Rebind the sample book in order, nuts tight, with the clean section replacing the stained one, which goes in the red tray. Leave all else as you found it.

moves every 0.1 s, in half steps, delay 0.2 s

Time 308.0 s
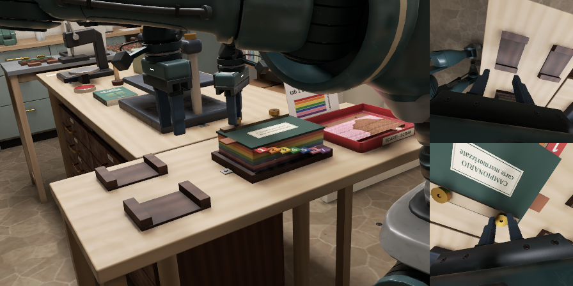C520 R505582507499600502455501411025e580516514 L476563440501600500450501587050e449497370

R500500498499610504500
R500500498499610504500
R500500498499612504500
R498500498498612502500
R498500498499612504500
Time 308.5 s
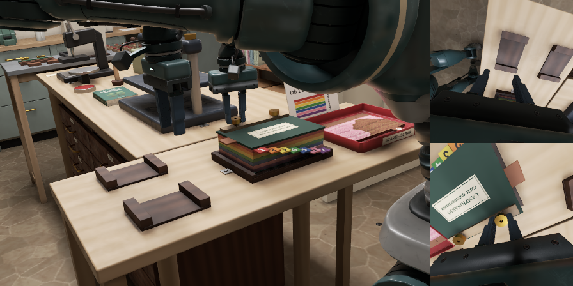C520 R505582507500600502401500487025e580517514 L476563440501600500450501587050e449497370

R498500498499610504500
R498500498499610504500
R498500498501612504500
R498500498501612504500
R498500498501610504500
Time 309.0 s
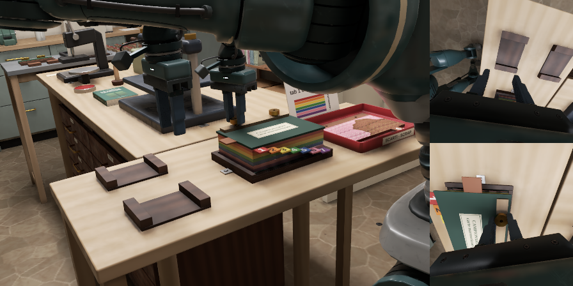C520 R506582507500600501435499576025e580518513 L476563440501600500450501587050e449497370

R496500499501610506500e502498502
R496500499501612506500
R496500501501612504500
R496500501501610504500
R496500501501610504500
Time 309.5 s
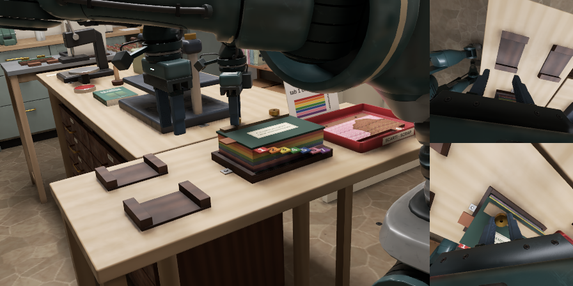C520 R506582507500600501529499596025e580518513 L476563440501600500450501587050e449497370

R496500501501612504500
R496500501501612504500
R498500500501612504500
R498500500501612504500
R498500500499610504500
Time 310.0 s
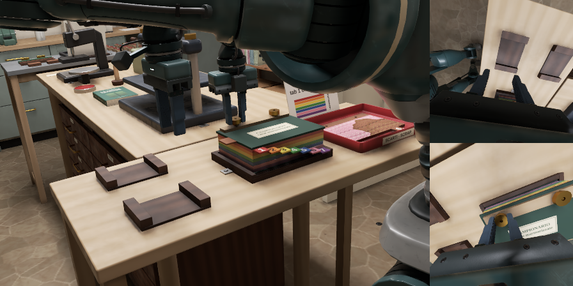C520 R505582506500600501596500527025e580520513 L476563440501600500450501587050e449497370

R498500500499610506500
R498500500501612506500
R498500500501608504500
R498500500501594504500
R498500500501572504500
